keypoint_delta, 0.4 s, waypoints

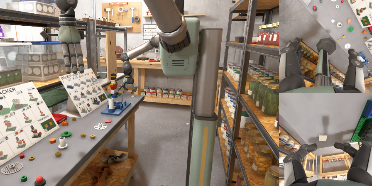R -77 440 1759, 9 93 35, -92 -5 38, 42, tips 0 -30 129, 23 103 129, 0 29 131, -23 103 129. L -258 105 791, 0 100 0, -45 0 89, 126, tips 0 76 145, 23 -74 147, 0 -74 147, -23 -74 147. Base. Camera 502, 0 25 97, 100 -1 0

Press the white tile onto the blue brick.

R516517536509500486526502500t500500500i500499500m500500499r500500500 L501500500500499500500499500 B500500500
